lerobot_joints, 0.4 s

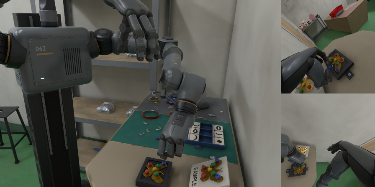R joints 101 43 -56 79 -109 95 -126, 585 17 372, 0 0 -100, 100 0 0, 96, tips 17 -13 122, 29 106 123, 6 107 125, -18 107 121. L joints 68 60 -71 95 102 -48 -27, 619 119 58, -1 0 -100, -38 93 0, 0, tips 17 -34 107, 25 -55 109, 6 -45 65, -14 -43 57. Torso joints 635. Base. Camera 972 -285 440, -73 60 -33, 63 77 1
{"right_j1.pos": 100.6, "right_j2.pos": 42.8, "right_j3.pos": -55.5, "right_j4.pos": 78.6, "right_j5.pos": -109.3, "right_j6.pos": 95.1, "right_j7.pos": -126.1, "right_grip.pos": 100, "right_thumb_x.pos": 16.9, "right_thumb_y.pos": -12.7, "right_thumb_z.pos": 121.9, "right_index_x.pos": 29.1, "right_index_y.pos": 106.0, "right_index_z.pos": 123.5, "right_middle_x.pos": 5.6, "right_middle_y.pos": 107.0, "right_middle_z.pos": 124.6, "right_ring_x.pos": -18.0, "right_ring_y.pos": 106.8, "right_ring_z.pos": 121.1, "left_j1.pos": 68.2, "left_j2.pos": 60.2, "left_j3.pos": -71.0, "left_j4.pos": 94.6, "left_j5.pos": 102.5, "left_j6.pos": -48.2, "left_j7.pos": -27.1, "left_grip.pos": 0, "left_thumb_x.pos": 16.7, "left_thumb_y.pos": -33.6, "left_thumb_z.pos": 107.1, "left_index_x.pos": 24.7, "left_index_y.pos": -55.5, "left_index_z.pos": 108.8, "left_middle_x.pos": 5.6, "left_middle_y.pos": -45.0, "left_middle_z.pos": 64.8, "left_ring_x.pos": -13.5, "left_ring_y.pos": -42.7, "left_ring_z.pos": 57.4, "t1.pos": 635.0, "forward.pos": 0.0, "left.pos": 0.0, "turn_left.pos": 0.0}

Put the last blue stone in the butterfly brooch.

{"right_j1.pos": 100.7, "right_j2.pos": 42.7, "right_j3.pos": -55.5, "right_j4.pos": 78.5, "right_j5.pos": -109.3, "right_j6.pos": 95.1, "right_j7.pos": -126.2, "right_grip.pos": 100, "right_thumb_x.pos": 16.8, "right_thumb_y.pos": -12.7, "right_thumb_z.pos": 121.9, "right_index_x.pos": 29.1, "right_index_y.pos": 105.9, "right_index_z.pos": 123.5, "right_middle_x.pos": 5.6, "right_middle_y.pos": 107.0, "right_middle_z.pos": 124.6, "right_ring_x.pos": -18.0, "right_ring_y.pos": 106.8, "right_ring_z.pos": 121.1, "left_j1.pos": 71.4, "left_j2.pos": 46.6, "left_j3.pos": -71.6, "left_j4.pos": 80.9, "left_j5.pos": 104.5, "left_j6.pos": -51.3, "left_j7.pos": -34.8, "left_grip.pos": 1, "left_thumb_x.pos": 18.7, "left_thumb_y.pos": -40.6, "left_thumb_z.pos": 105.1, "left_index_x.pos": 24.7, "left_index_y.pos": -49.5, "left_index_z.pos": 105.8, "left_middle_x.pos": 5.6, "left_middle_y.pos": -45.1, "left_middle_z.pos": 63.5, "left_ring_x.pos": -13.4, "left_ring_y.pos": -42.9, "left_ring_z.pos": 56.8, "t1.pos": 634.9, "forward.pos": 0.0, "left.pos": 0.0, "turn_left.pos": 0.0}
